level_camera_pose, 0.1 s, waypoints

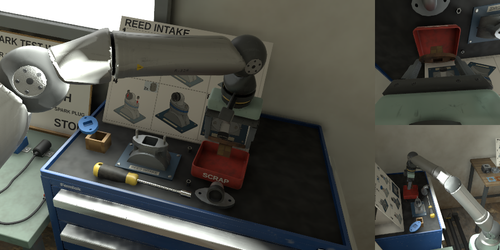R 142 428 584, 5 98 17, -96 0 27, 87. Camera 522, 6 57 82, 99 -11 0
R536607396505598517404500527087

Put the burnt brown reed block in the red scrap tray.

R536608396505598517404500527077
